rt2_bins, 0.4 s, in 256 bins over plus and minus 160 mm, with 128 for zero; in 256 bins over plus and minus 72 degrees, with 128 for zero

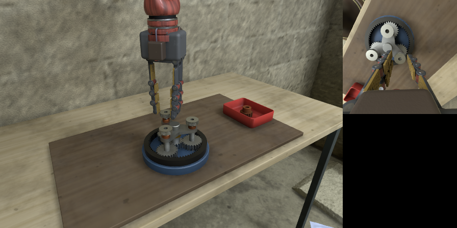R 602 -123 128, 1 0 -100, 99 14 1, 37. Base. Camera 349 308 367, 43 -78 -46, -88 -47 -3

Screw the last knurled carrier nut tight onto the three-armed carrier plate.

0 128 128 127 128 128 135 208 128 128 128
